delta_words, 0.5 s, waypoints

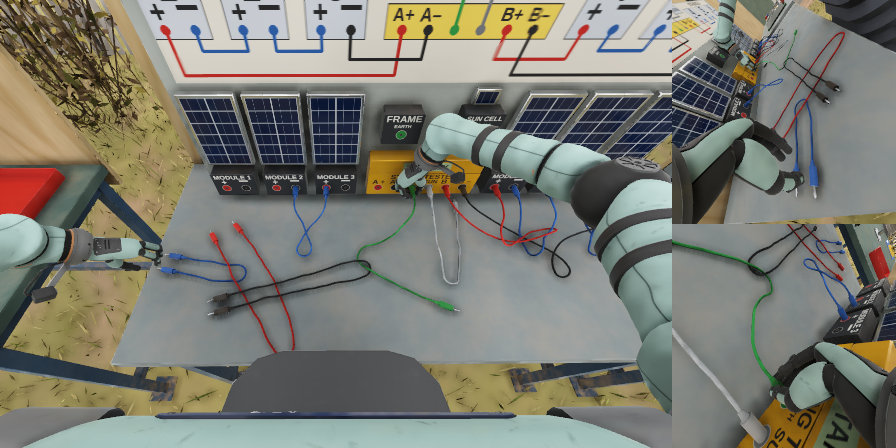R 208 550 491, 39 90 19, -92 40 -2, 6, tips 14 32 103, 19 49 105, 2 52 106. L -413 542 276, -5 99 13, -91 1 -42, 26, tips 13 -20 105, 18 -59 106, 3 -59 105. Base. Head 0 54. Camera 632, 0 82 58, 100 0 0

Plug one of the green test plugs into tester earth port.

R left 2 down 2 tipaway 1 cw 1 close 6t504533479i498474486m502484492 L right 1 down 2 away 5 tipaway 0 close 1t499499500i500499500m500500500 B500500500
